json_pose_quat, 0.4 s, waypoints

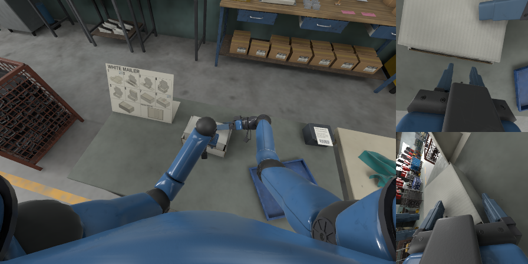R 612 -137 82, 20 86 -46, 61 -48 -63, 93. L 465 -46 138, 19 -7 -98, -33 -95 1, 41. Base. Head 0 58. Camera 97 1 841, 53 0 -85, 0 -100 0
{"right": {"position": [0.612, -0.137, 0.082], "rotation": [0.455, -0.823, -0.233, -0.249], "gripper": 0.093}, "left": {"position": [0.465, -0.046, 0.138], "rotation": [0.020, 0.981, -0.164, 0.101], "gripper": 0.041}, "base": [0.000, 0.000, 0.000], "head": [0.001, 1.013]}

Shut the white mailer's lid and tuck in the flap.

{"right": {"position": [0.613, -0.137, 0.081], "rotation": [0.453, -0.823, -0.234, -0.249], "gripper": 0.092}, "left": {"position": [0.506, -0.060, 0.127], "rotation": [0.015, 0.982, -0.166, 0.085], "gripper": 0.088}}
